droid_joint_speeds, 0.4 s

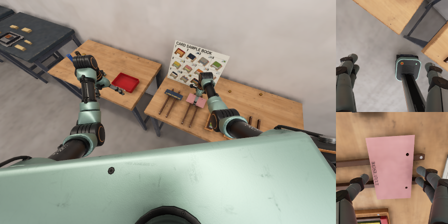R joints 31 6 50 5 -82 30, 572 -294 901, 0 -1 -100, 83 -56 0, 93, tips 0 -55 146, 12 55 147, -12 55 147. L joints 31 10 81 9 -112 88, 567 306 1071, 0 0 -100, 0 -100 0, 126, tips 0 75 145, 12 -74 147, -12 -74 147. Torso joints 919. Base. Camera 117 -7 1660, 43 -5 -90, -12 -99 0

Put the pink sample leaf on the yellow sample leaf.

[0.05, 0.00, -0.21, 0.00, 0.15, -0.01, 0.24, 0.000, -0.004, 0.001, 0.000, 0.000, 0.000, 0.000, 0.000, 0.000, 0.00, 0.00, 0.00, 0.00, 0.00, 0.00, 0.00, 0.000, 0.000, 0.000, 0.000, 0.000, 0.000, 0.000, 0.000, 0.000, 0.000, 0.000, 0.000, 0.000]
